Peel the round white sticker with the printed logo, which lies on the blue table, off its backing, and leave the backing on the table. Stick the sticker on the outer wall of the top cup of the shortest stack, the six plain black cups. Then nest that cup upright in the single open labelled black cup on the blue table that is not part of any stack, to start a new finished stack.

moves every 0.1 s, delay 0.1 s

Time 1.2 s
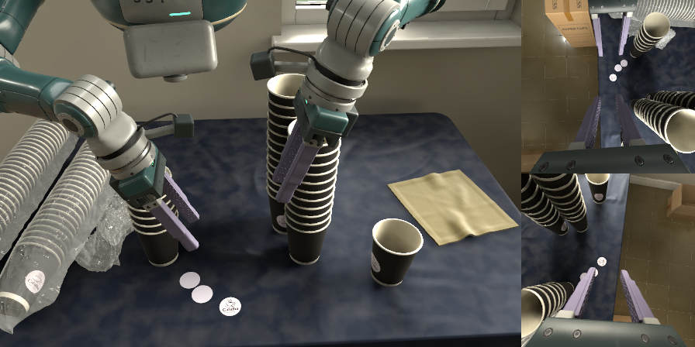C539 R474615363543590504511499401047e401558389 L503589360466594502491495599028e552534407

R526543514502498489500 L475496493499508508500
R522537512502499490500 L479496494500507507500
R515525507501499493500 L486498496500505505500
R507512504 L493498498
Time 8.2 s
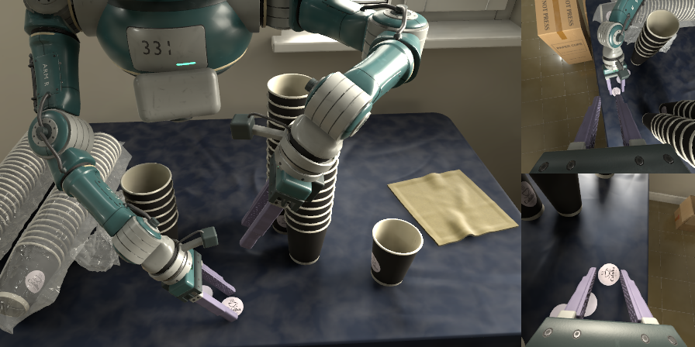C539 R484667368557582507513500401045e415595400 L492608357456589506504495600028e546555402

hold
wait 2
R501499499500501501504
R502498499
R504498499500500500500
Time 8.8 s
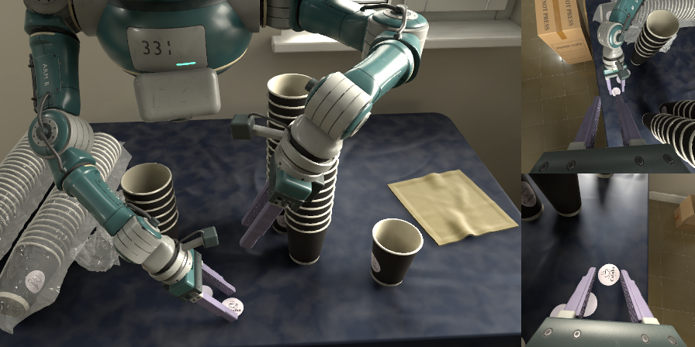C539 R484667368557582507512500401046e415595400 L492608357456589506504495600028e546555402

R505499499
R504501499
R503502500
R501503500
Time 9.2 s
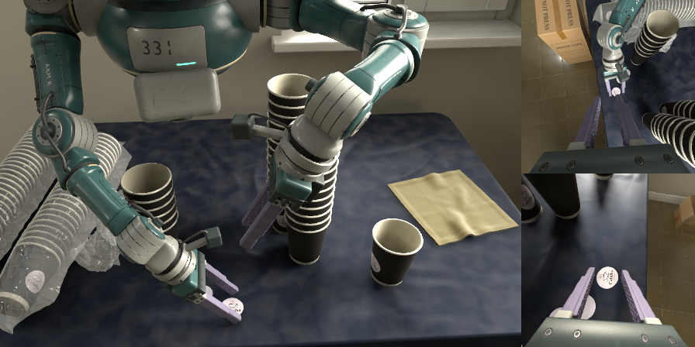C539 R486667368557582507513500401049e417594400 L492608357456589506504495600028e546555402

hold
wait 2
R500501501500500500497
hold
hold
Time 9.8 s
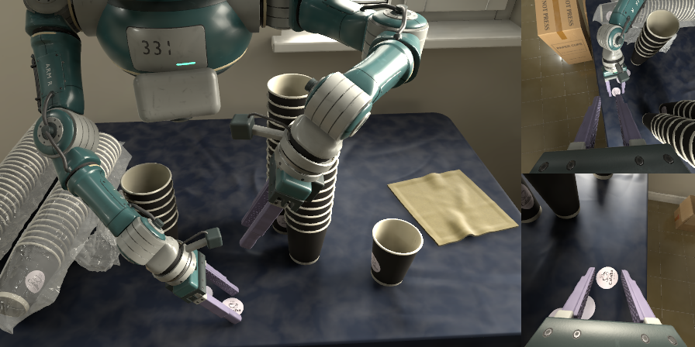C539 R486667368557582507512500401049e417594400 L492608357456589506504495600028e546555402

R500501500500500500497
hold
R500501500500500500497
hold
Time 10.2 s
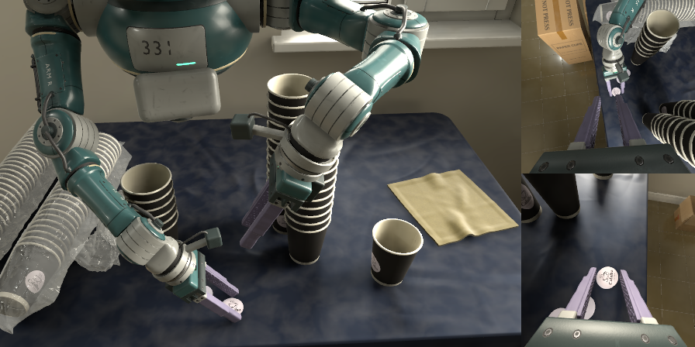C539 R486667368557582507513500401043e417594400 L492608357456589506504495600028e546555402

R500502501500500500497
hold
R500502501500500501497
hold
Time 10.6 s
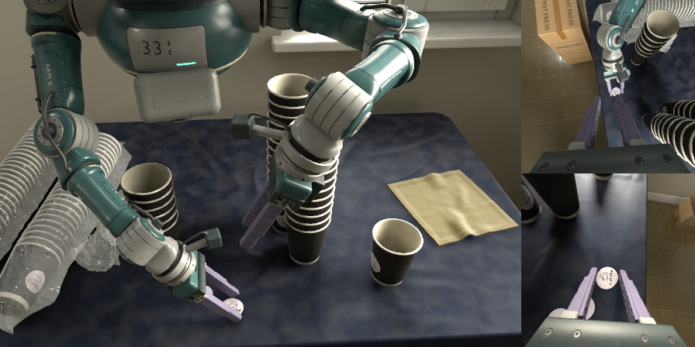C539 R486667368557582507512500401041e417594400 L492608357456589506504495600028e546555402

R500502501500500501497
R500502501500500500497
R500502501500500500497
hold
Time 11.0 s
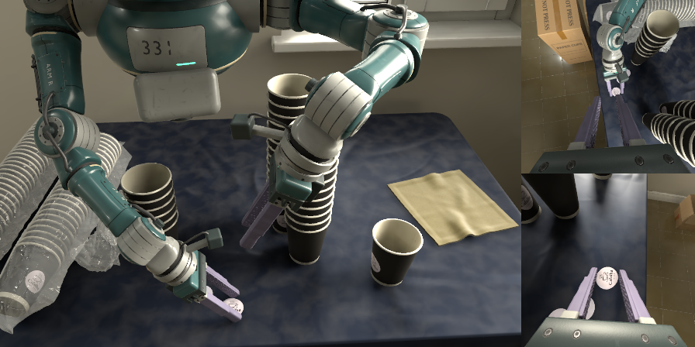C539 R486667368557582507512500401040e418594400 L492608357456589506504495600028e546555402

R499502501499499500497
R499502502499499500497
hold
R499502501500500501497
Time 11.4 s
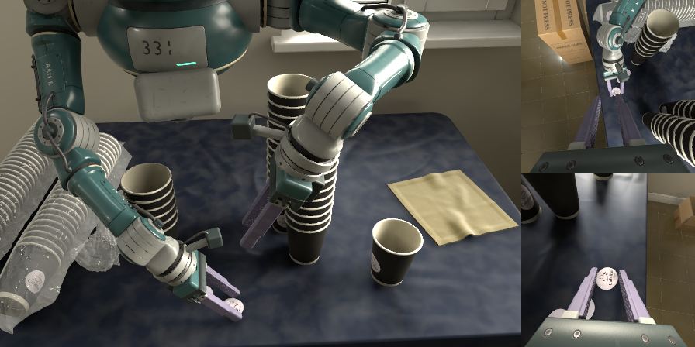C539 R486667368557582507513500401038e417594400 L492608357456589506504495600028e546555402

R499502500500500501497
hold
R499502500500500500495
hold
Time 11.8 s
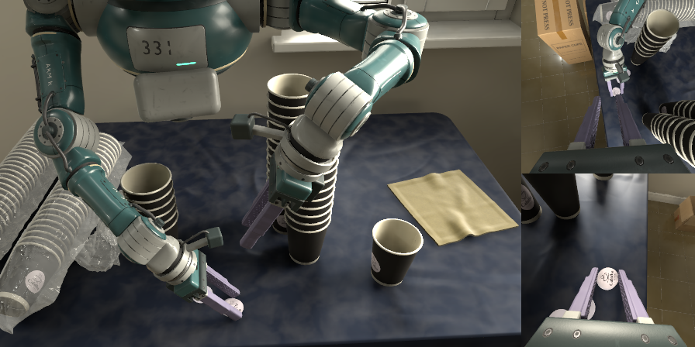C539 R486667368557582507513500401034e417594400 L492608357456589506504495600028e546555402

hold
R499502500500500501500
hold
hold
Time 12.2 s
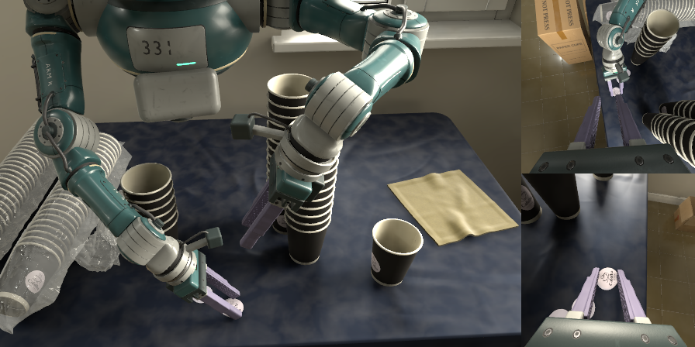C539 R486667368557582507513500401033e417594400 L492608357456589506504495600028e546555402

R499502501
R500501501
R501501502
R501501503
hold
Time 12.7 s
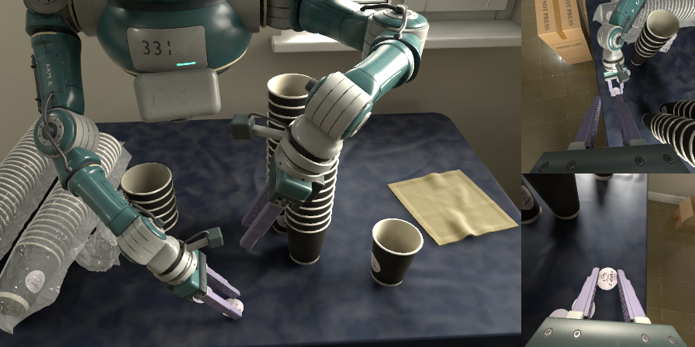C539 R486667368557582507513500401033e417594400 L492608357456589506504495600028e546555402

hold
R501501502
hold
hold
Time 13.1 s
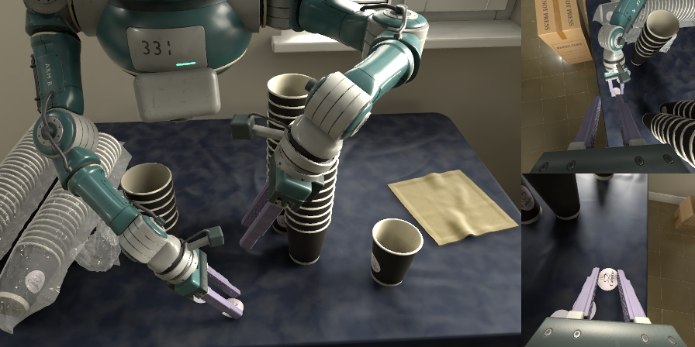C539 R487667368557582507512500401032e417594400 L492608357456589506504495600028e546555402

hold
R501501502
hold
R501500502
hold
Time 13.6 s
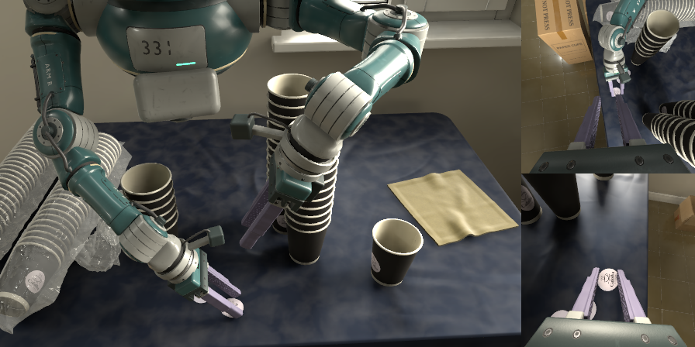C539 R487667368557582507512500401032e417594400 L492608357456589506504495600028e546555402

hold
hold
R500501500
hold
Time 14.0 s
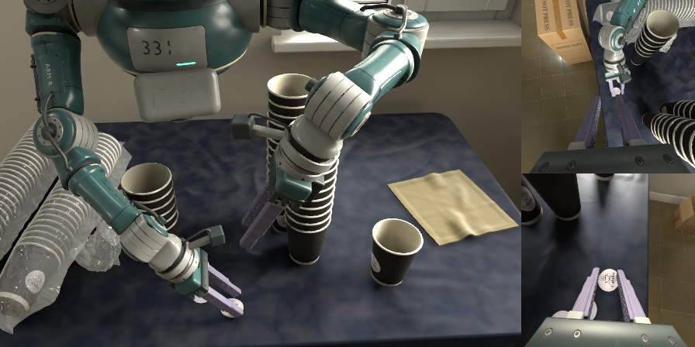C539 R487667369557582507513500401032e417595400 L492608357456589506504495600028e546555402

hold
R500499501500500500517
R499497500
R498497499
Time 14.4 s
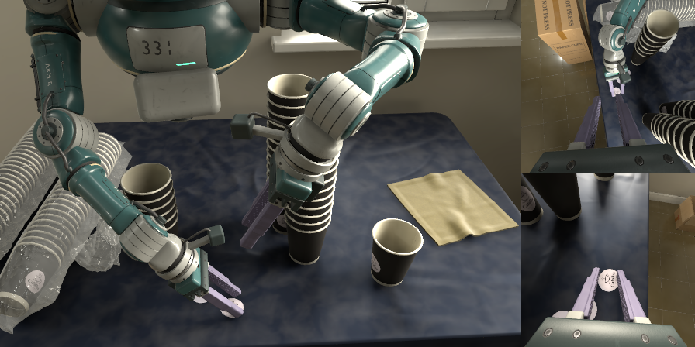C539 R487667369557582507513500401032e417595400 L492608357456589506504495600028e546555402

R497498497
R498500498
R498502499
R499504500
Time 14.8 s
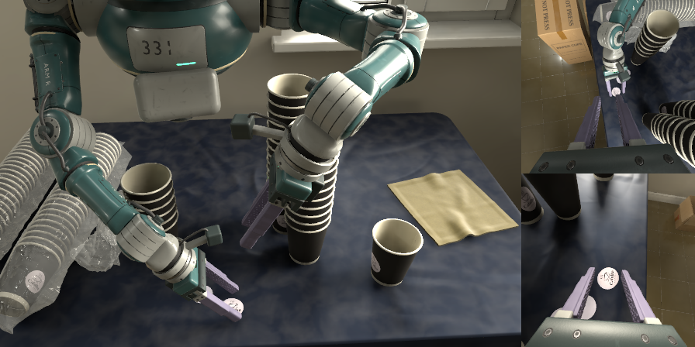C539 R486666368557582507513500401049e416594400 L492608357456589506504495600028e546555402

R500504500
R501503500
hold
hold
R500501500500500500497
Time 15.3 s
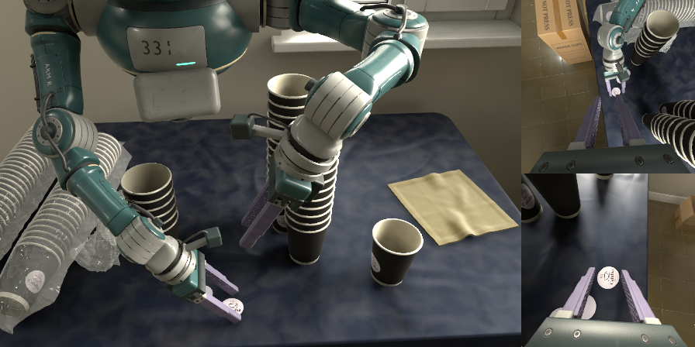C539 R486667368557582507513500401049e417594400 L492608357456589506504495600028e546555402

hold
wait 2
R500501500500500500497
hold
R500501501500500500497
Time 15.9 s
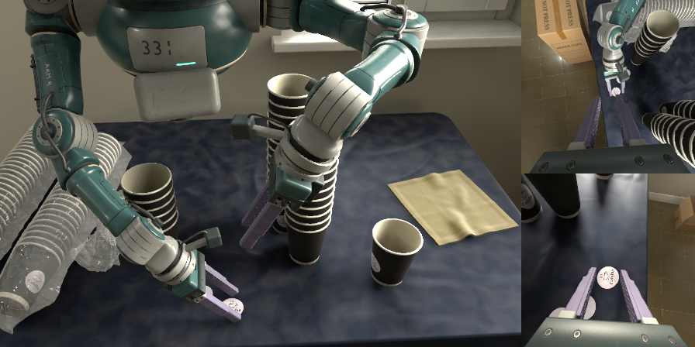C539 R486667368557582507513500401044e417594400 L492608357456589506504495600028e546555402

hold
R500501502500500501497
R500501502500500501496
hold
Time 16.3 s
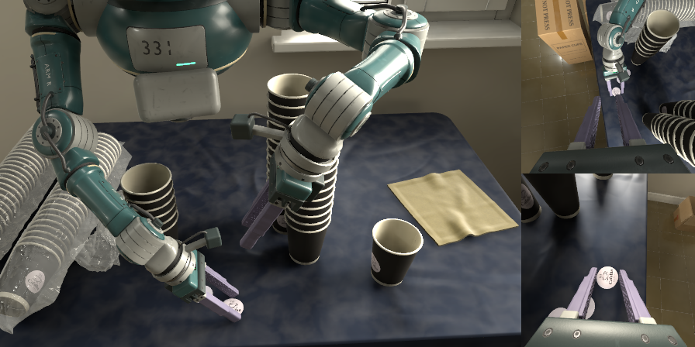C539 R486667368557582507512499401041e417594400 L492608357456589506504496600028e546555402

hold
R500502502501500500497
hold
hold
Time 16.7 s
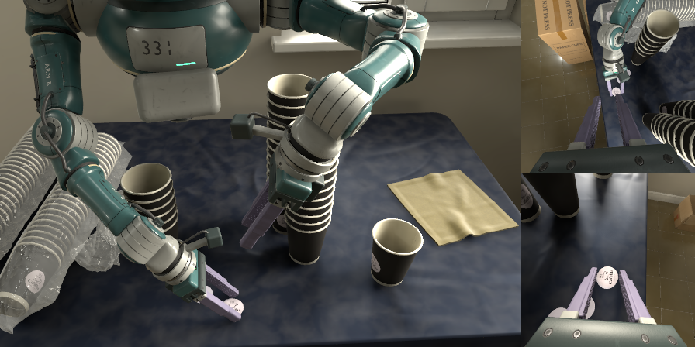C539 R486667368557582507512500401041e417594400 L492608357456589506504496600028e546555402

R500502503500500500497
hold
hold
hold
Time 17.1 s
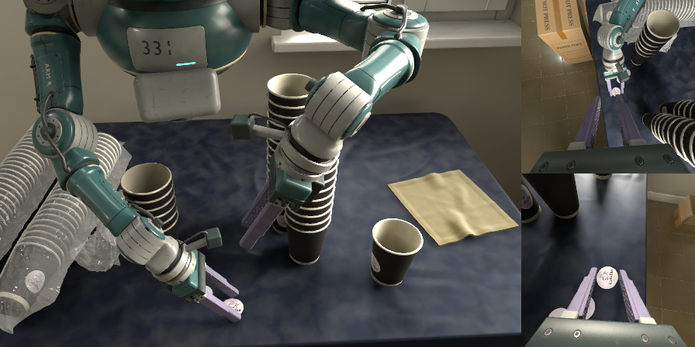C539 R486667368557582507512500401041e417595400 L492608357456589506504496600028e546555402

R500502504
R500502505
hold
R500502506501499500497
hold
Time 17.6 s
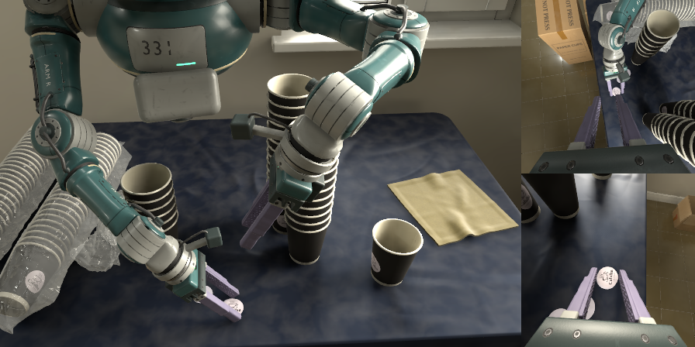C539 R486667368557582506512499401038e416595400 L492608357456589506504496600028e546555402

hold
hold
hold
R500500501500500500500
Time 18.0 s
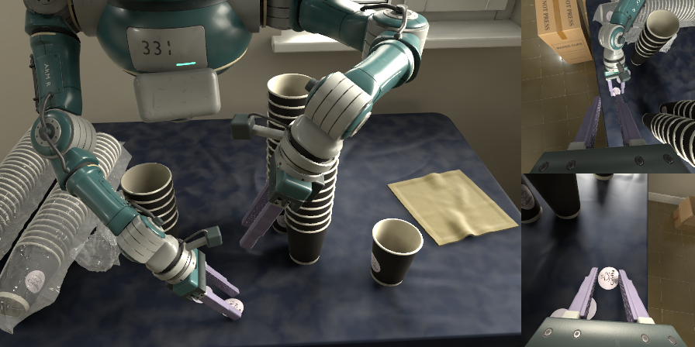C539 R486667368557582507512500401038e416595400 L492608357456589506504496600028e546555402

hold
hold
hold
hold
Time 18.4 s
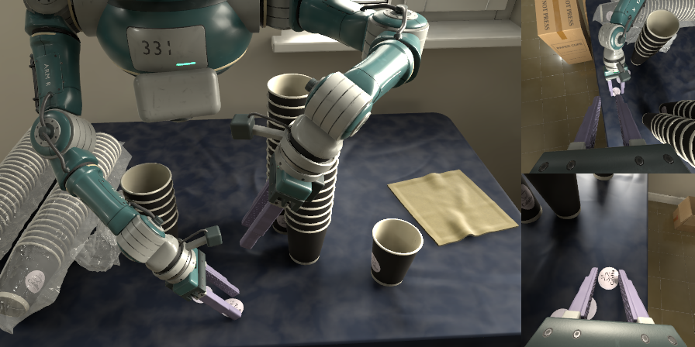C539 R486667368557582506512499401038e416595400 L492608357456589506504495600028e546555402

R500499501501500501500
hold
R500499501
R500499501501500500500
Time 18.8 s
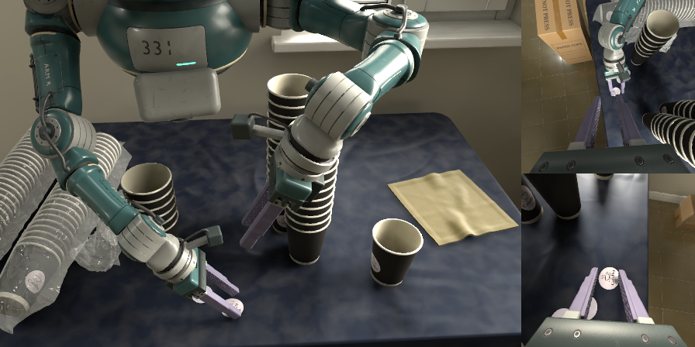C539 R486667369557582507512500401038e416595400 L492608357456589506504495600028e546555402

hold
hold
R500500498500500500497
R500500497
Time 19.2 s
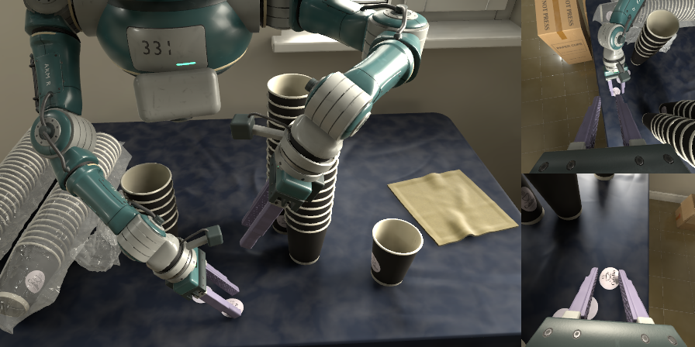C539 R486667369557582508512501401038e416594400 L492608357456589506504495600028e546555402

R500500497500500500497
R499500498
hold
R500500499500500500497
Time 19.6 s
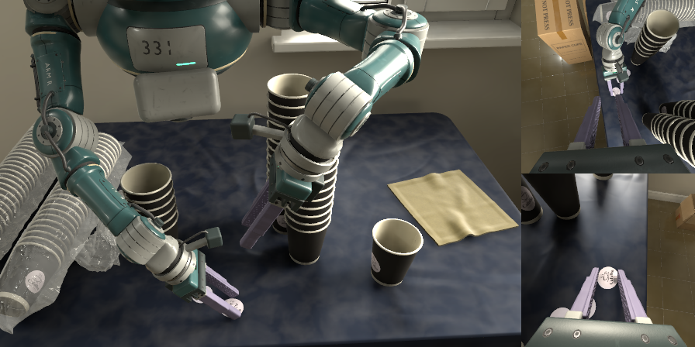C539 R486667368557582508512501401035e417594400 L492608357456589506504495600028e546555402

hold
R501500500500500500496
hold
hold
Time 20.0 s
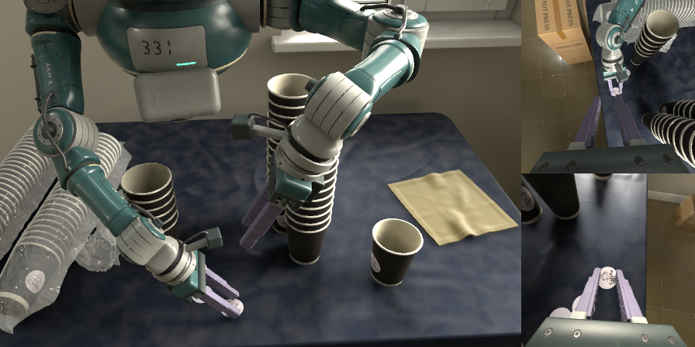C539 R486667368557582508512501401028e417594400 L492608357456589506504495600028e546555402

hold
R500500499500500500497
R500500498
R500500497500500500497
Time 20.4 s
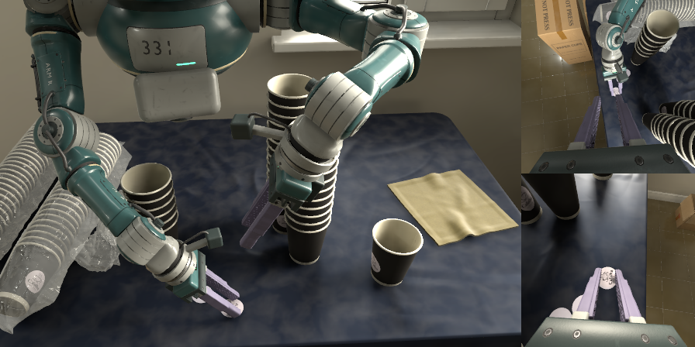C539 R486667368557582508512501401025e417594400 L492608357456589506504495600028e546555402

R500500497
R499500498500500500496
hold
hold
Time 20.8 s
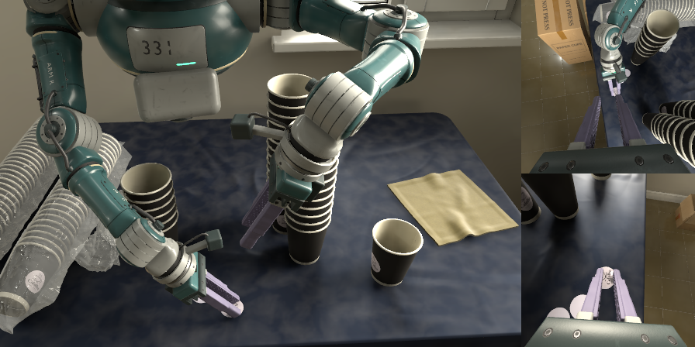C539 R486667367557582508512501401018e419593399 L492608357456589506504495600028e546555402

hold
hold
hold
hold
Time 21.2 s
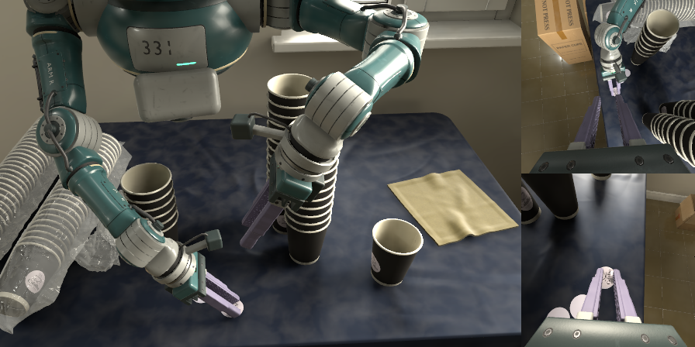C539 R486667367557582508512501401018e419593399 L492608357456589506504495600028e546555402

R499501500
hold
R500500500
hold
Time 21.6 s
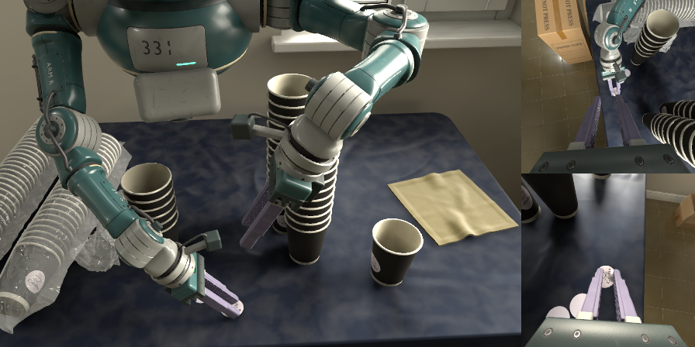C539 R486667367557582508512501401018e419593399 L492608357456589506504495600028e546555402

R500500500500500500497
R500500499
R500500498
R500500497
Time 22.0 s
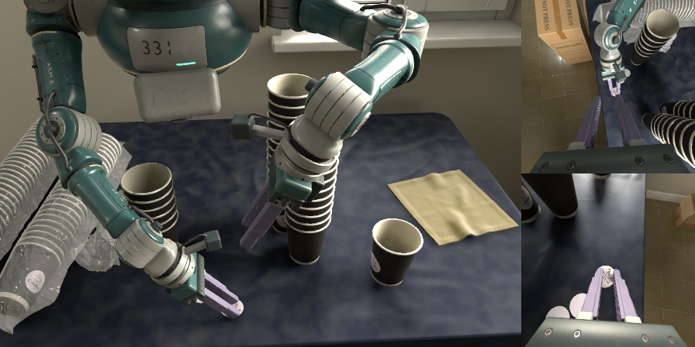C539 R486667366557582508512501401015e419593399 L492608357456589506504495600028e546555402

R500500497500500500497
hold
hold
hold
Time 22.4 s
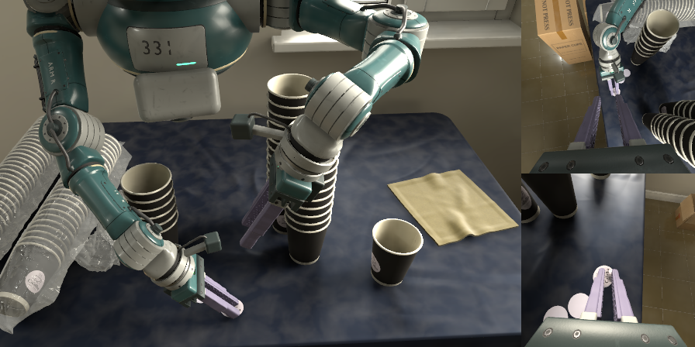C539 R486667366557582508512501401012e420593399 L492608357456589506504495600028e546555402

R501500498500500500497
R501500497
R501500497500500500497
R501500497
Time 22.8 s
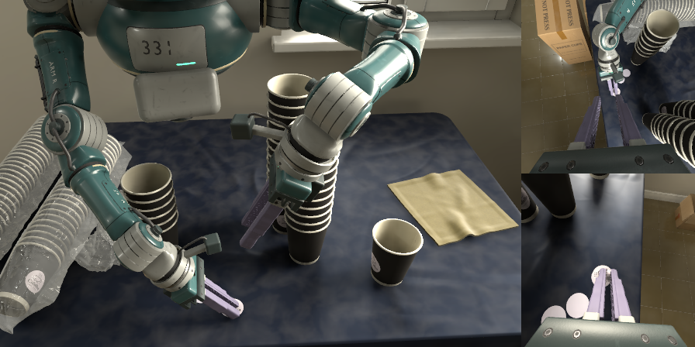C539 R486667365557582509513502401005e421592399 L492608357456589506504495600028e546555402

hold
hold
R500500495498500500497
hold
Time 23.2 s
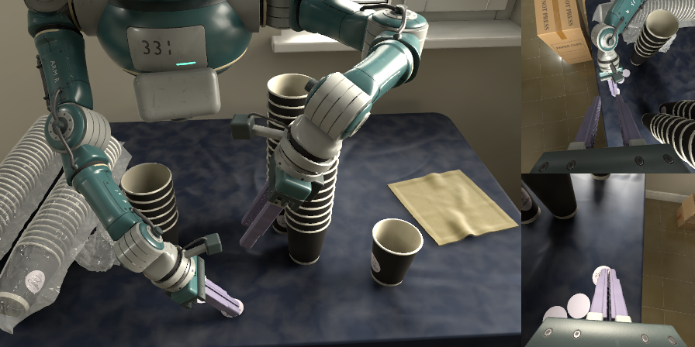C539 R486667366557582510513503401000e423592399 L492608357456589506504495600028e546555402

hold
R500500494498501500500
hold
hold
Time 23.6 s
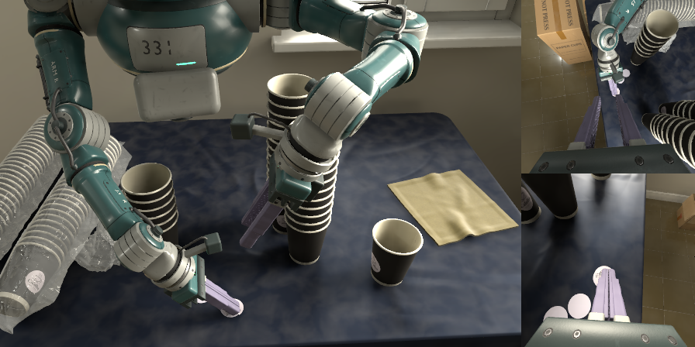C539 R486667366557582510513503401000e423592399 L492608357456589506504495600028e546555402

hold
R500500495
R500499496
R500498497
R500497498
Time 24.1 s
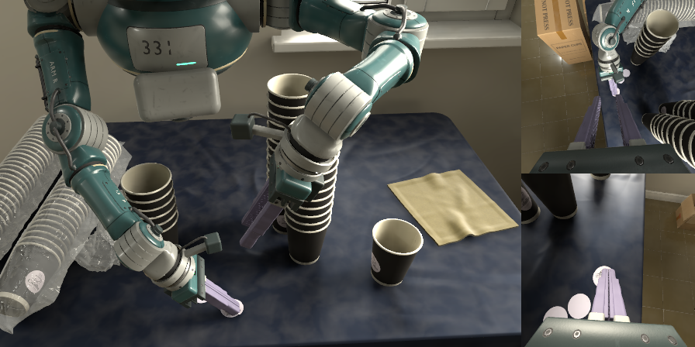C539 R486667365557582508512502401000e422592399 L492608357456589506504495600028e546555402

R500498503
R499498503
R499498502
R500498502499500500500
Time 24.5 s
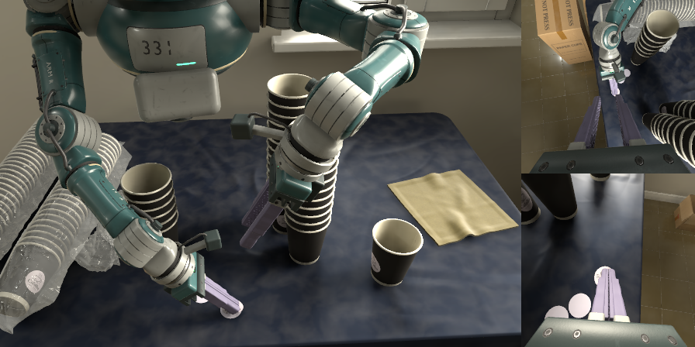C539 R486665366557582508512501401000e419593399 L492608357456589506504495600028e546555402

hold
hold
hold
hold
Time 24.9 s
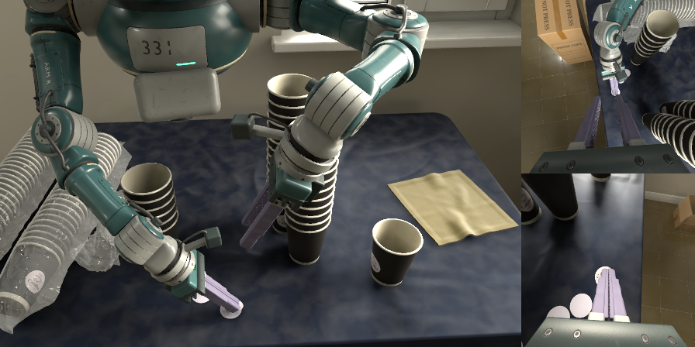C539 R486665366557582507512500401000e417593399 L492608357456589506504495600028e546555402

hold
hold
R501499500
hold
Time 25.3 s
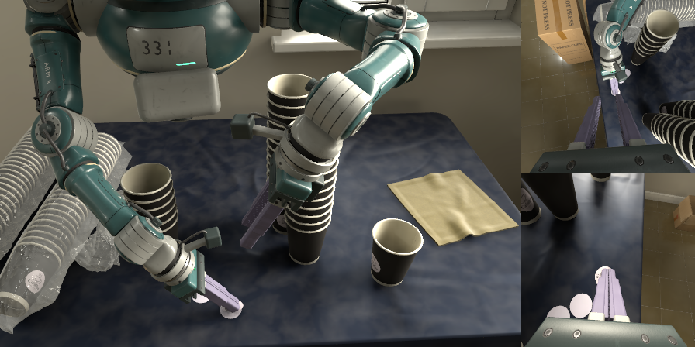C539 R486665366557582507512500401000e417593399 L492608357456589506504495600028e546555402

hold
hold
R500499500 L500499500
R500496500e501496500 L500496500e500496500
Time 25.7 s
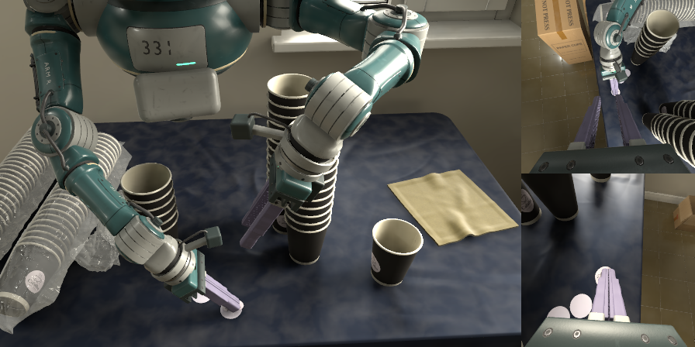C539 R486665366557582507512500401000e417593399 L492608357456589506504495600028e546555402

R500492500e501491500 L500492500e500491500
R500487500e501486500 L500487500e500486500
R500483500e501483500 L500483500e500483500
R500478500e500479500 L500478500e500479500
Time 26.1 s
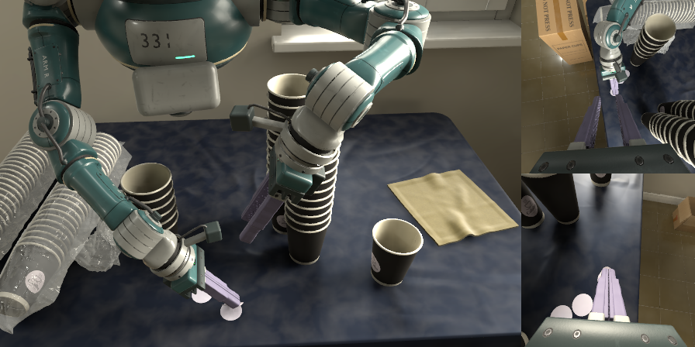C539 R486661366557582507512500401000e417590399 L492604357456589506504495600028e546552402

R500474500e498476499 L500474500e500475500
R500471500e495475498 L500471500e500474500
R499473500e497476499 L500473500e500475500
R500475500e499476500 L500474500e500476500
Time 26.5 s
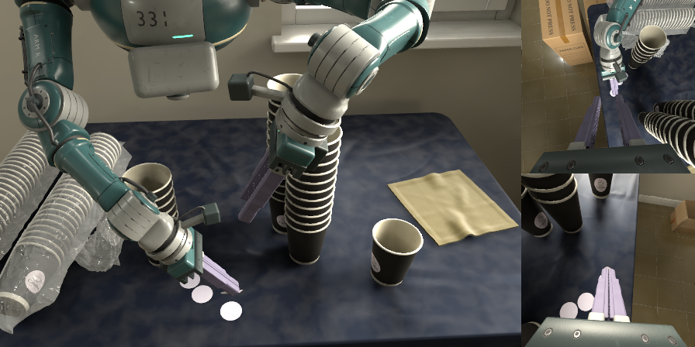C539 R486652366557582507512500401000e416581398 L492595357456589506504495600028e546543402

R500476501e500476500 L500476500e500476500
R500476500e500476500 L500477500e500476500
R500476500e500476500 L500477500e500476500
R500476500e500476500 L500476500e500476500
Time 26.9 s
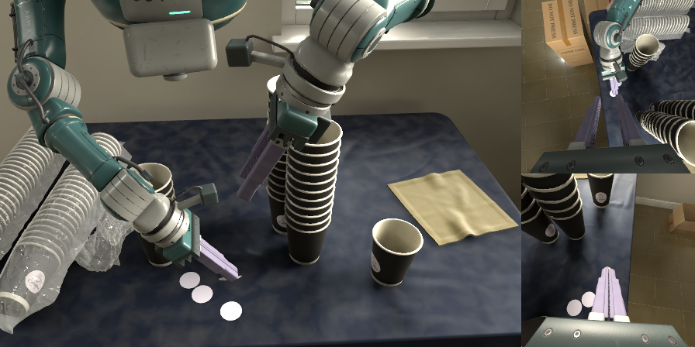C539 R486641366557582507512500401000e416572398 L492584357456589506504495600028e546534402

R500477501e501477500 L500477500e500477500
R500476500e501476500 L500476500e500476500
R500476500e500476500 L500475500e500475500
R500476500e500476500 L500476500e500476500
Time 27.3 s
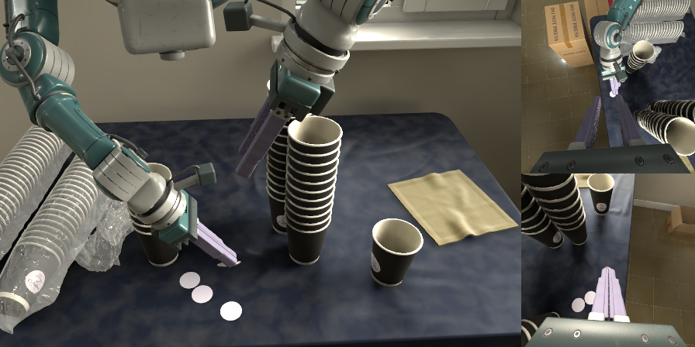C539 R486633366557582507512500401000e416563399 L492576357456589506504495600028e546525402

R500476500e500476500 L500476500e500476500
R500475500e500476500 L500476500e500476500
R500477500e501476500 L500477500e500476500
R500477500e501476500 L500477500e500476500
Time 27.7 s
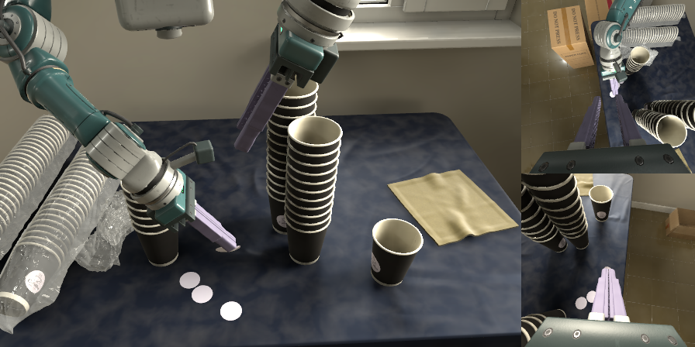C539 R486622366557582507512500401000e416553398 L492565357456589506504495600028e546515402

R500477501e501476500 L500476500e500476500
R500475500e501476500 L500475500e500476500
R500475500e500475500 L500475500e500475500
R500475500e500475499 L500475500e500475500
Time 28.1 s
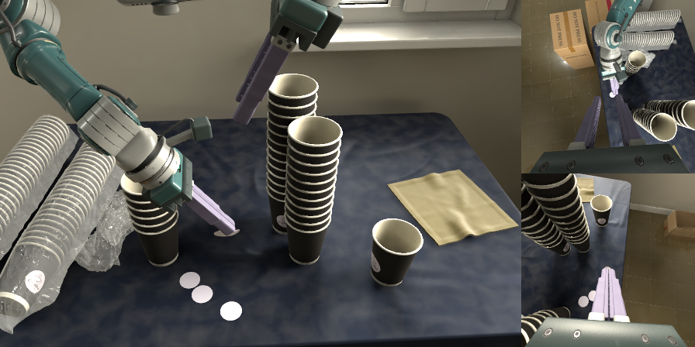C539 R486613366557582507512500401000e416544399 L492556357456589506504495600028e546506402

R500475500e500475499 L500475500e500475500
R500475500e500476500 L500475500e500475500
R500476500e501476500 L500476500e500476500
R500476500e500476500 L500476500e500476500
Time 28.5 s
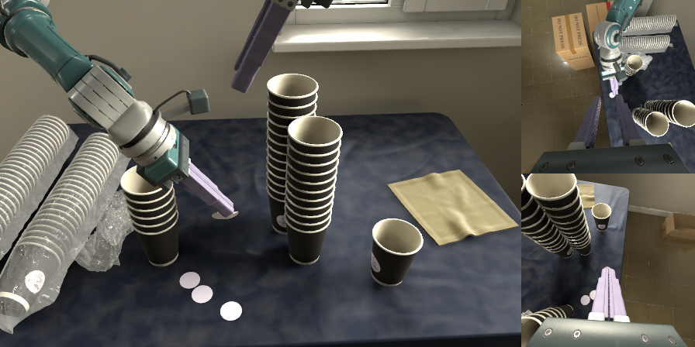C539 R486604366557582507512500401000e416534398 L492546357456589506504495600028e546496402

R500477500e501476500 L500477500e500476500
R500479500e503477501 L500480500e500477500
R500484500e506479502 L500485500e500481500
R500489500e504485501 L500490500e500487500
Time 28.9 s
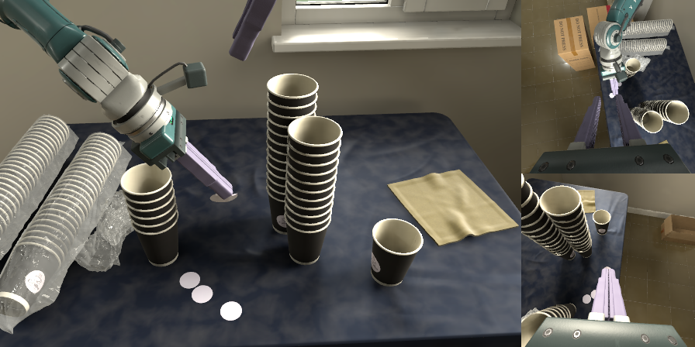C539 R486595366557582507512500401000e416525399 L492538357456589506504495600028e546487402

L500494500
hold
R500499500
hold
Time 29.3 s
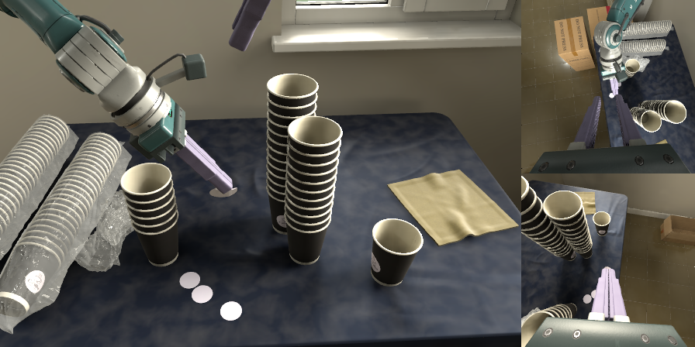C539 R486593366557582507512500401000e417521399 L492536357456589506504495600028e546484402

hold
R499498499500501500500 L500500501
R493494492500506500500 L499506509500501501500
R486489485500512500500 L497514518
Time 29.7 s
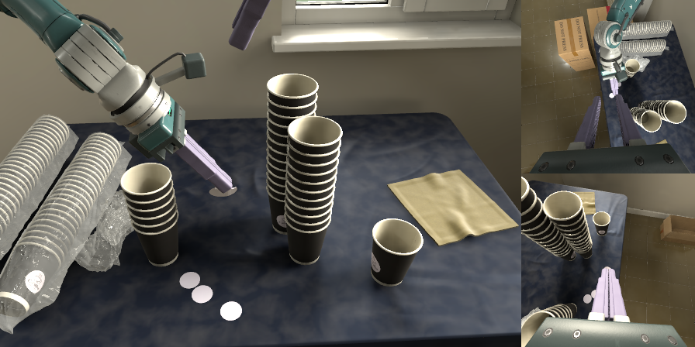C539 R486593366557582507512500401000e417521399 L492536357456589506504496600028e546484402

R479484479500517500500 L496521527500502502500
R477480476500520499500 L496525532500503503500
R475480475500521499500 L496526535500504503500
R475480474500522499500 L495527535500503503500
